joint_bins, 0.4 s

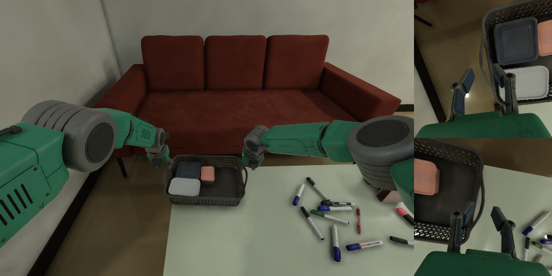R joints 85 8 53 48 96 44 -132, 719 -175 568, 35 -1 -94, -3 -100 0, 37. L joints 93 -12 -8 45 8 -28 5, 728 185 568, 35 -1 -94, -3 -100 0, 38. Torso joints 135. Base. Head 0 36. Camera 133 -1 1154, 80 0 -59, 0 -100 0

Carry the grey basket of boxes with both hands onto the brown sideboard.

124 126 130 121 130 128 122 81 123 128 127 119 127 124 129 83 128 128 128 128 128 128
